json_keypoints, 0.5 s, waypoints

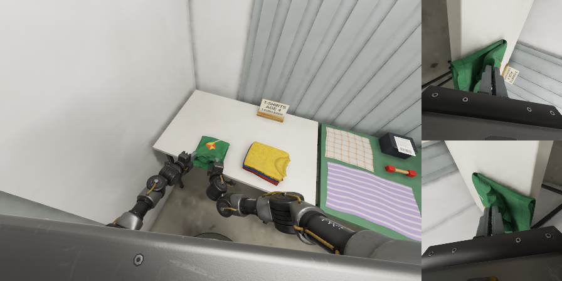R 548 19 50, 90 6 -44, -44 13 -89, 4. L 574 146 50, 82 -38 -43, 41 -12 90, 4. Base. Head 6 54. Camera 123 8 821, 59 6 -81, 10 -99 0
{"right": {"points": [440.5, 12.3, 102.4, 553.4, 17.9, 60.4, 542.8, 21.1, 39.3]}, "left": {"points": [475.8, 191.4, 101.0, 579.2, 144.1, 60.6, 569.2, 146.9, 38.9]}, "base": [0.0, 0.0, 0.000], "head": [0.104, 0.942]}

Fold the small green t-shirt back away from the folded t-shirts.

{"right": {"points": [461.2, 8.3, 147.4, 566.6, 13.0, 88.9, 552.4, 17.2, 68.9]}, "left": {"points": [497.8, 186.3, 146.9, 592.8, 140.7, 88.2, 579.0, 144.8, 67.9]}}
